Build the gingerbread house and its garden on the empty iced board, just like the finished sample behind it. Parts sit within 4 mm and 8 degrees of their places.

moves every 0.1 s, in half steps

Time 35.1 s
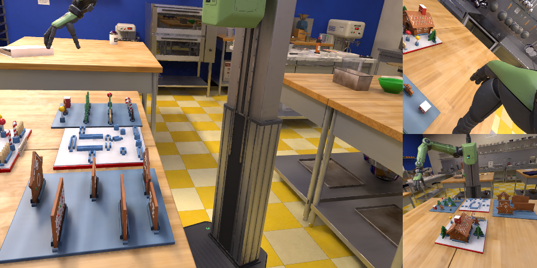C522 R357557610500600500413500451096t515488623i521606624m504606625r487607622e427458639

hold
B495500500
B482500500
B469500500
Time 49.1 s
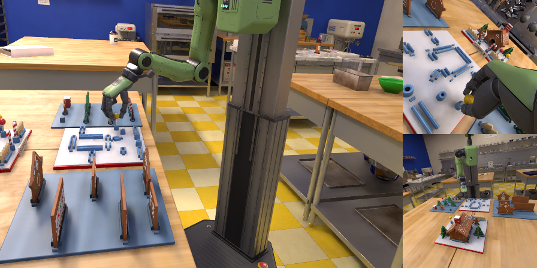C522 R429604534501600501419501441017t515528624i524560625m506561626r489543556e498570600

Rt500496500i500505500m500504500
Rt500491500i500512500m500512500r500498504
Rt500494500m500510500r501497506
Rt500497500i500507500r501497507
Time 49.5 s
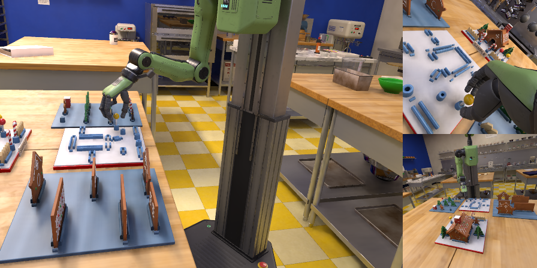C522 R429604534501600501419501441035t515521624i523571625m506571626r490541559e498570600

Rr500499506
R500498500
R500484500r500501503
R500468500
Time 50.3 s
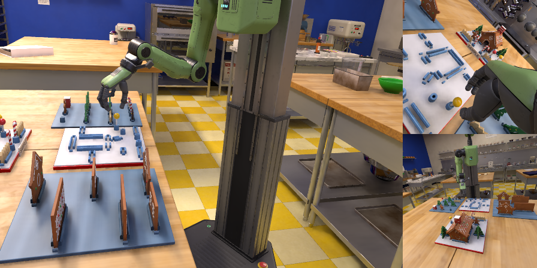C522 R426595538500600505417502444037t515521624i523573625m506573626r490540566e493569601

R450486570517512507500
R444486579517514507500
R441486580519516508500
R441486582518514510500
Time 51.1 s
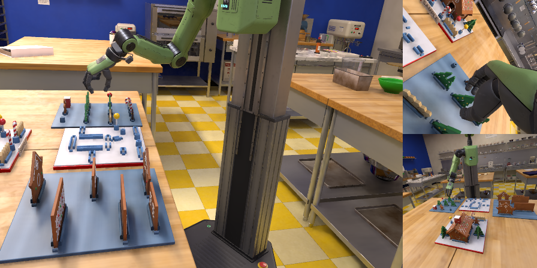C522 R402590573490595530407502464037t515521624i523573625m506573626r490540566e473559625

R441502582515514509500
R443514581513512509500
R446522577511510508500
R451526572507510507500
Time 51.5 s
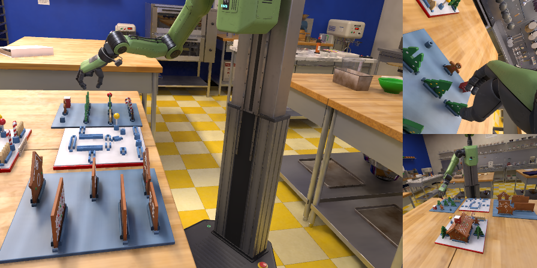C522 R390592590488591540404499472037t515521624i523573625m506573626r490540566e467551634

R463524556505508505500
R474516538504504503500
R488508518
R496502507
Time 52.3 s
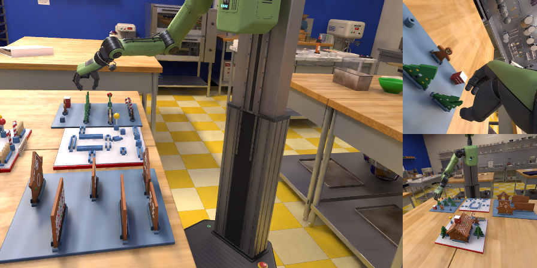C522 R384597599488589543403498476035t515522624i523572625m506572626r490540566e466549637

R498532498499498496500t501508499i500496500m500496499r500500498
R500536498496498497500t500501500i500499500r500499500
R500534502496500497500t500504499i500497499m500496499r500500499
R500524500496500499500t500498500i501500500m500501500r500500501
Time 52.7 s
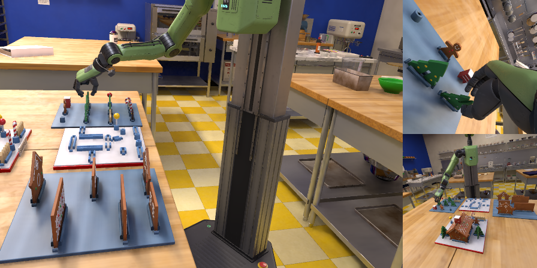C522 R383604599490590542403501476027t515527624i523569625m506568625r490540565e467551634

R500514498t500503500i500498500m500499500
Rt501507498i500496499m500497499r500501498
Rt501511498i499494499m500495499r500500497
Rt500497501i500501501m500501501r500500501
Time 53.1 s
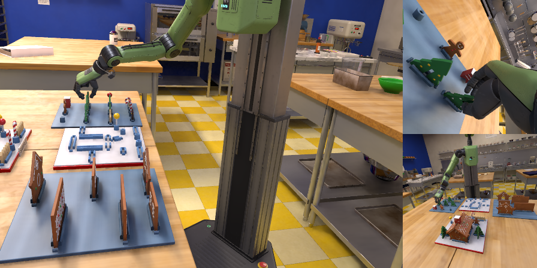C522 R383606599490591541403501475016t516533622i523564624m506565624r490541564e467551634

hold
Rt499492502
Rt499501500i500496500m500497500
Rt500505500i500493500m500495500
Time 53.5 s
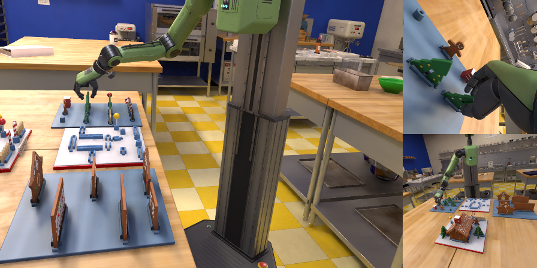C522 R383606599490591541403501475025t515527624i523567626m506567625r490540566e467551634

Rt500506500m500495500
Rt500504500i500493500m500495500
Rt500504500i500493500m500495500
Rt500504500i500493500m500495500
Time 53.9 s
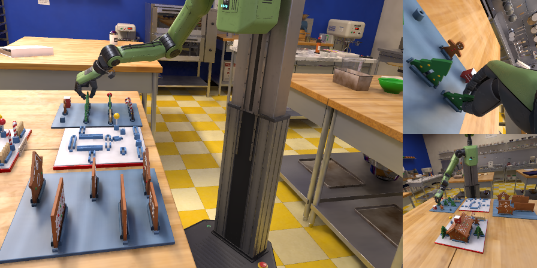C522 R383606599490591541403501475011t515533624i524558626m506560625r490540566e467551634

Rt500504500i500493499m500495500
Rt500505500m500495500
Rt499500500i500498499m500495500
Rt500502499i500498499
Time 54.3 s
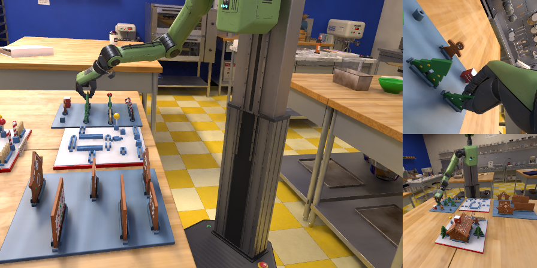C522 R383606599490591541403501475003t515536625i524553626m506554626r490540566e467551634

Rt501509497i499495498m500498498r500500499
Rt502517494i498492497m500496496r500500497
R500498500t502522492i497489496m499493495
R502490500m499492496r500500497
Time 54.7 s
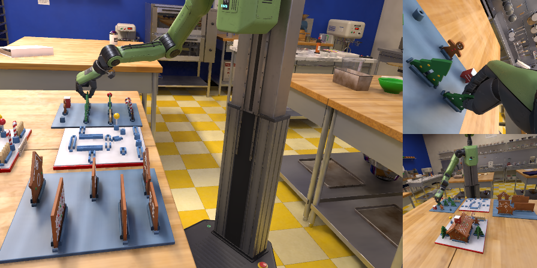C522 R383606599490591541403501475000t515538624i524553626m506554624r490540564e467551634

R502478498502502500500t502519492r500500497
R502468500504504501500t502518493i496488495
R503464505504508501500r500500497
R505466515504516499500
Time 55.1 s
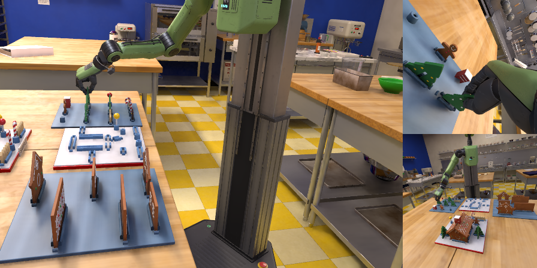C522 R384600600491590543402500479000t515538624i524552626m506554625r490540561e466550635

R507468526505524497500r500501497
R510470534505532497500
R513470539504534499500
R513468539506534499500r500501498
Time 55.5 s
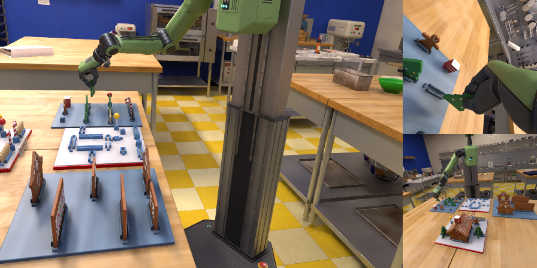C522 R386593606502588547400502500000t514538624i523552626m506554625r490541558e463547637

R515470540506536501500
R513470539506536503500
R513470537506534503500
R515470538507534504500
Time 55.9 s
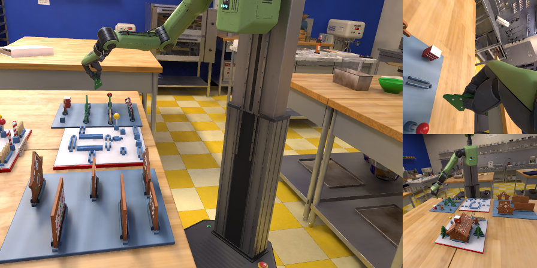C522 R390587615513587548403500526000t514538624i523552626m506554625r490542556e460544638

R515472540507534505500
R515474538507534505500
R514474533507532505500
R511480525505524505500
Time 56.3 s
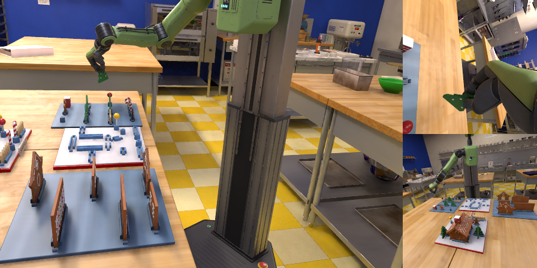C522 R393581622521585548413494549000t514538624i523552626m506554625r490542556e458541639

R509486518505516505500
R506492511504508503500
hold
hold
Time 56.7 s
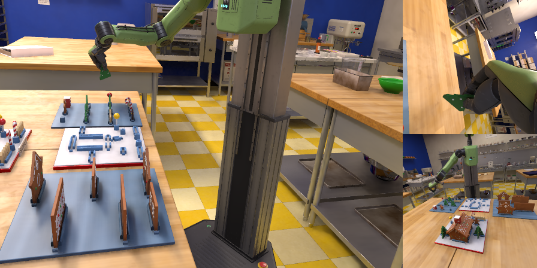C522 R394579625523585548417491555000t514538624i523552626m506554625r490542556e457540640

hold
B500500502
B500500508
B500500518
B500500528
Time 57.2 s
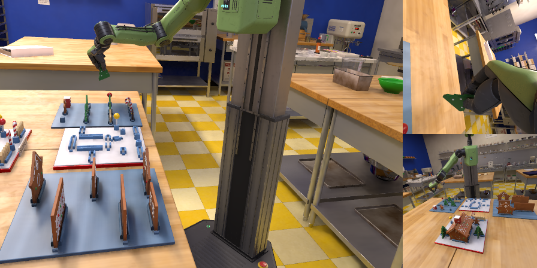C522 R393579622522585548416491553000t514538624i523552626m506554625r490542556e456540638

R499498496 B500500537
R499498496500500500500 B500500546
B500500554
B500500561
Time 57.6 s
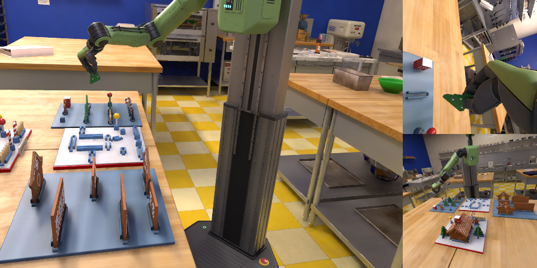C522 R388579600515585551410491542000t514538624i523552626m506554625r490542556e448540625

B500500567
B500500572
B500500576
B500500579
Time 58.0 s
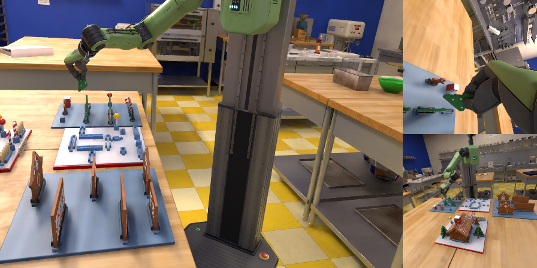C522 R387579566504585553403491522000t514538624i523552626m506554625r490542556e440540603

R502500498 B500500581
B500500582
B500500581
B500500580
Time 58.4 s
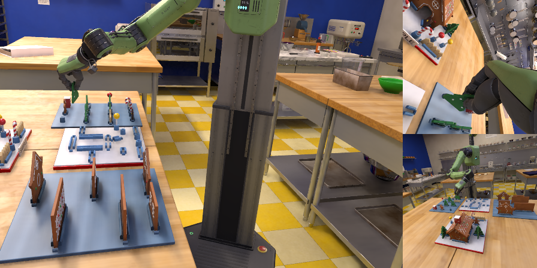C522 R394579528491585552400491497000t514538624i523552626m506554625r490542556e437540577

B500500577
Rt503518493i497488495m500493497r500501500 B500500572
B500500566
B500500560
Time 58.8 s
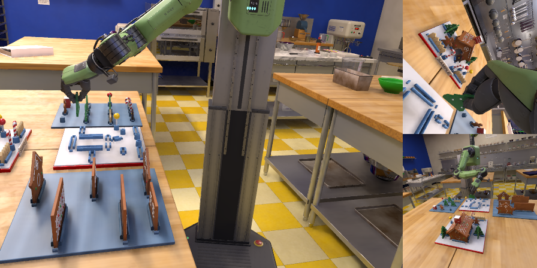C522 R409579496480585549403491476000t514538624i523552626m506554625r490543556e439540553

B500500553
B500500545
B500500537
B500500528
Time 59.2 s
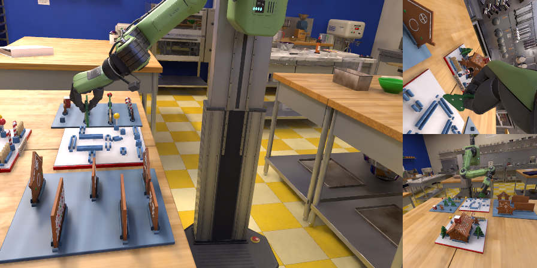C522 R421579477473585546408491462000t514538624i523552626m506554625r490543556e444540538

R500500502 B500500518
B500500508
R498500502
hold
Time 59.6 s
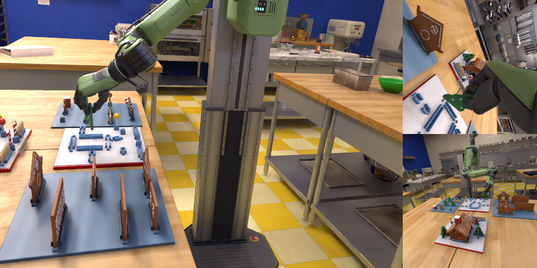C522 R425579473472585545409491459000t514538624i523552626m506554625r490543556e445540534

hold
hold
R500518500496504497500
R500538500491510496500
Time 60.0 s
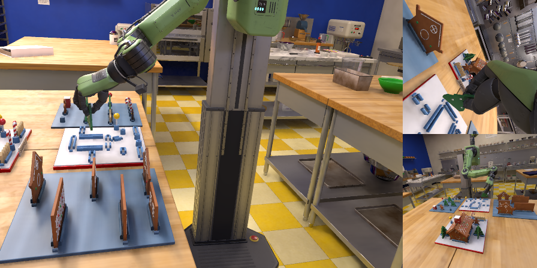C522 R424581473473585544409491460000t514538624i523552626m506554625r490543556e445541535

R498560502487518493500
R498576502483522493500
R498574500483520493500
R500564500485516493500
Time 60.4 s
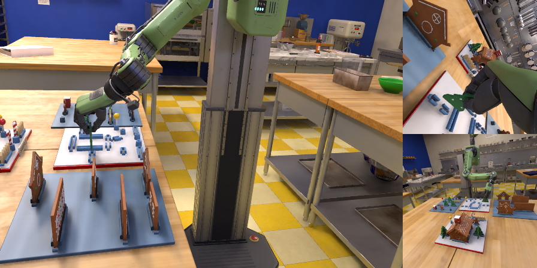C522 R424595473483591538404492475000t514538624i523552626m506554625r490543556e450546535

R500544502491508496500
R500528502494502497500
R500522502
R502518502496500497500
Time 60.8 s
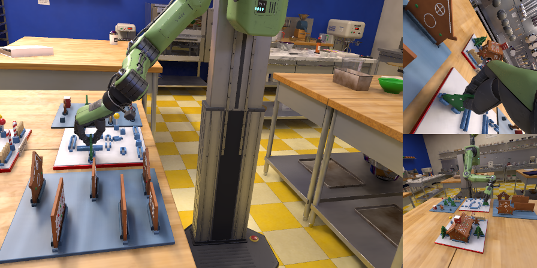C522 R424603473487593534402494479000t514538624i523552626m506554625r490543556e452548536

R502510502
hold
R500502502500500500500
hold
Rt503514495i498490496m500495497
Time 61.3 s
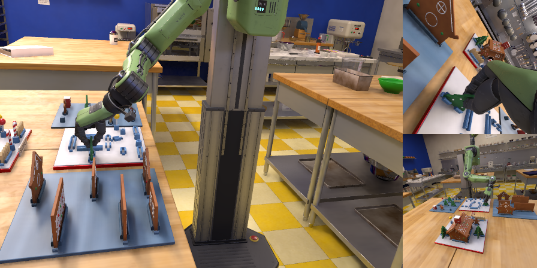C522 R424604473487593533402494479000t515538624i523552626m506554625r490543556e452548537

Rt501505499i500497499m500498499
Rt500499500i500501500m500501500
Rt500498500i500502500m500502500
Rt500497500i500503500m500503500
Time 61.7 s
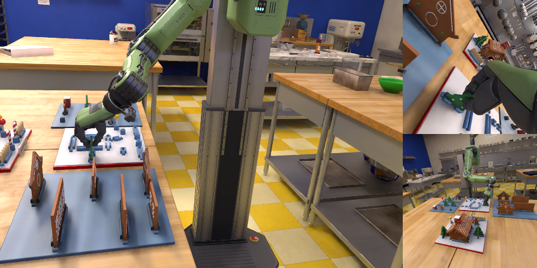C522 R424605473487593533402494479004t515536624i523554626m506555625r490543556e452548537

Rt500496500i500504500m500504500
Rt500491500i500511500m500509501r500498504
Rt500494500r500499505
Rm500506500r500499505
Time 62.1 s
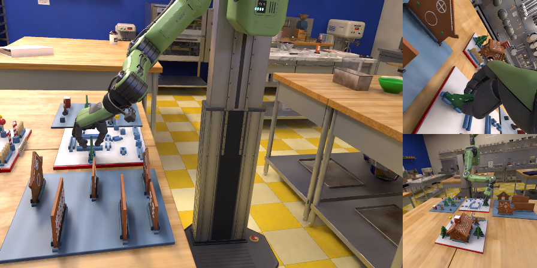C522 R424605474487593533402494479021t514528624i523564626m506564626r490542560e452548537

Rr500499505
Rr500499505
Rr500499504
R500496500
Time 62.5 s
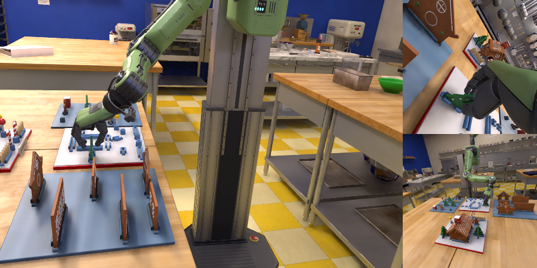C522 R424605474487593533402494479022t515528624i523566626m506565625r490541566e452548537

R500482498502500502500
R500466498501500504500
R501456496501500506500
R498452491501500506500
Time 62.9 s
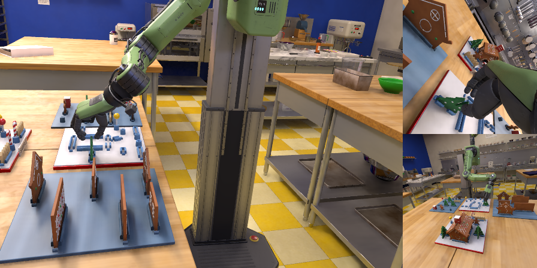C522 R424597473484593534403491479022t515528624i523566626m506566625r490540566e450546536

R490452469497500504500
R482460446492500500500
R474468424486500497500
R466472412483500495500
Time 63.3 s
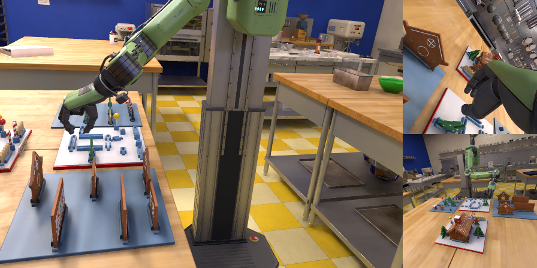C522 R419589460485595527403490480022t515528624i523566626m506566625r490540566e450543529

R465476408481500492500
R465478408479498492500
R465478408479496492500
R467478408480496490500
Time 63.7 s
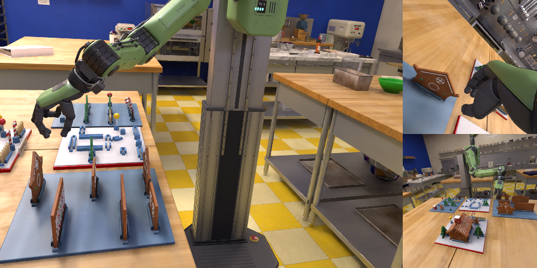C522 R412584439491599513402494479022t515528624i523566626m506566625r490540566e453539514

R469486417480496490500
R475498430481496492500
R481506451485496493500
R489512471491496496500
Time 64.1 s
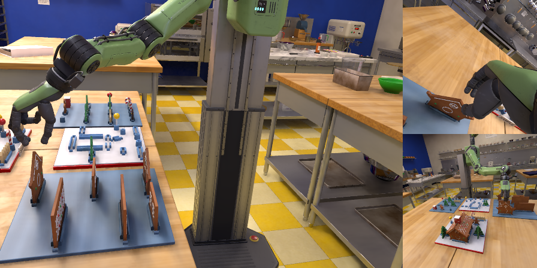C522 R407584426497600502403498478022t515528624i523566626m506566625r490540566e457532502

R496510487494498499500
hold
hold
R500500500500500500500
hold
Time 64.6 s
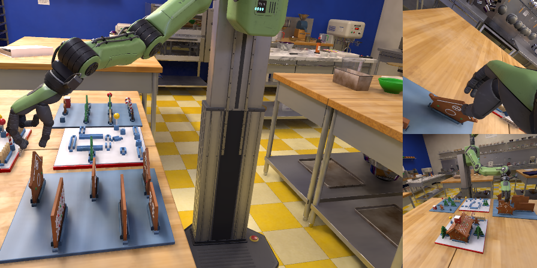C522 R406585425498600500403498477022t515528624i523566626m506566625r490540566e458532501

hold
hold
hold
R502498500
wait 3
R498510500500498498500
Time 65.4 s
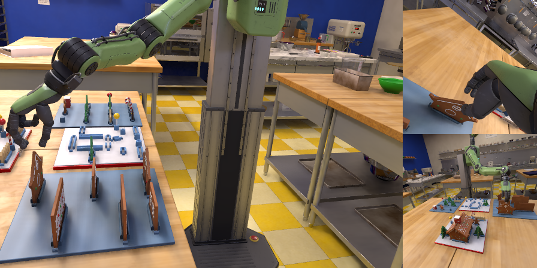C522 R406585425498600500403498477022t515528624i523566626m506566625r490540566e458532501

R496520499
R498532500500498498500
R500538502498498498500
R500536502496500499500
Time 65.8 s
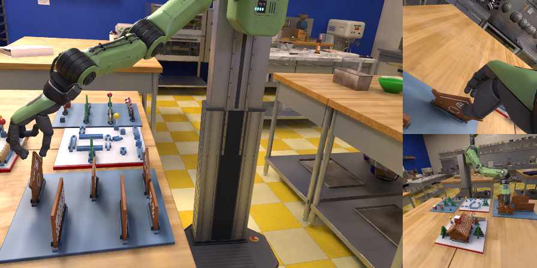C522 R406592425500600499403500475022t515528624i523566626m506566625r490540566e459532499

R500526502496500499500
R502514500
hold
R500500500
hold
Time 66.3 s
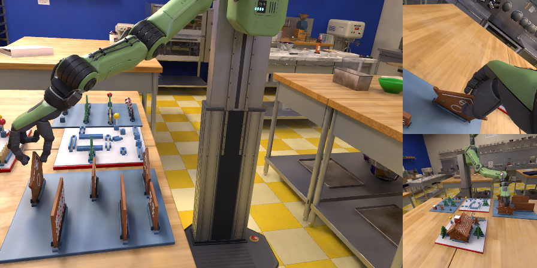C522 R406595425500600498403500475022t515528624i523566626m506566625r490540566e460532499

Rt500504500i501494499m500496500
Rt500505500i501493499m500495500
Rm500495500
Rt500504500i500495500m500495500
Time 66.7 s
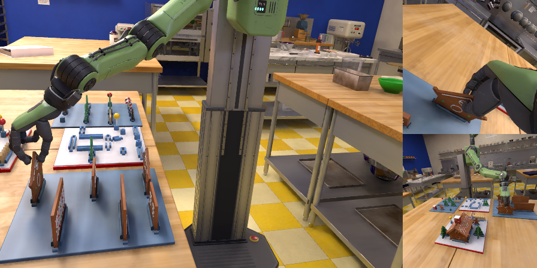C522 R406595425500600498403500475012t515533624i524559625m506560625r490540566e460532499

Rt500504500i500496500m500495500
Rt500504500i500496500m500495500
Rt500505500i500495500m500495500
Rt500505500m500495500
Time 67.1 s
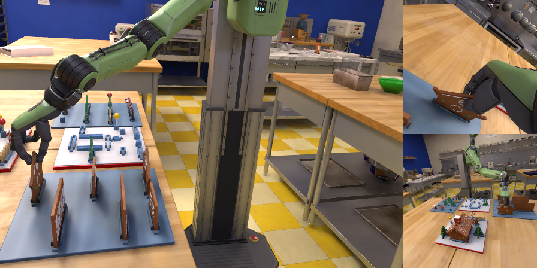C522 R406595425500600498403500475003t515536625i525555626m507555626r490540566e460532499

Rt500501500i499500500m500499500
Rt501509497i498497498m499497498r500500499
Rt502516494i498494497m499494496r500500497
Rt503521491i498491496m499491495
